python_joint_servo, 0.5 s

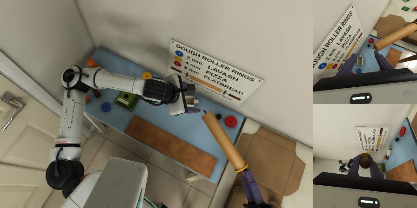R joints -11 29 22 110 -57 64 -158, 445 -238 224, 55 82 14, -3 19 -98, 33. L joints 97 40 -71 110 -100 81 27, 529 76 322, 51 -33 -80, -67 -74 -12, 75. Torso joints 361. Base. Camera 189 -10 1130, 28 22 -94, 62 -78 0
right.servo_j([-0.196, 0.499, 0.383, 1.921, -0.996, 1.113, -2.752])
right.gripper.move(0.033)
left.servo_j([1.690, 0.691, -1.237, 1.912, -1.743, 1.410, 0.463])
left.gripper.move(0.075)
torso.move(0.361)
base.move(0.000, 0.000, 0.000)

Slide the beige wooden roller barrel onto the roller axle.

right.servo_j([-0.195, 0.493, 0.384, 1.921, -0.989, 1.112, -2.752])
right.gripper.move(0.000)
left.servo_j([1.703, 0.688, -1.255, 1.916, -1.780, 1.458, 0.584])
